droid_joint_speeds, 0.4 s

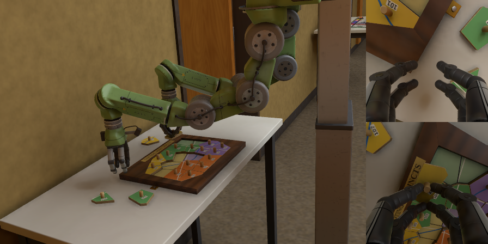R joints -25 1 54 59 116 151 -55, 499 -6 82, 1 0 -100, -96 -29 -1, 8, tips 18 -12 146, 18 12 146, -18 5 146, -18 -7 146. L joints 12 14 46 49 126 141 42, 575 299 68, -1 -1 -100, -32 95 -1, 30, tips 18 23 147, 18 -23 147, -18 -23 147, -18 22 146. Torso joints 706. Base. Camera -129 1424 657, 35 -88 -32, -93 -34 -10

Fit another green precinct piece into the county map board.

[-0.54, -0.04, -0.01, 0.00, 0.08, -0.10, -0.21, 1.00, 0.000, 0.000, 0.000, 0.000, 0.000, 0.000, 0.000, 0.000, 0.000, 0.000, 0.000, 0.000, 0.40, 0.72, -0.60, -0.38, 0.34, -0.50, -0.06, 0.76, 0.000, 0.000, 0.000, 0.000, 0.000, 0.000, 0.000, 0.000, 0.000, 0.000, 0.000, 0.000, 0.000, 0.000, 0.000, 0.000]
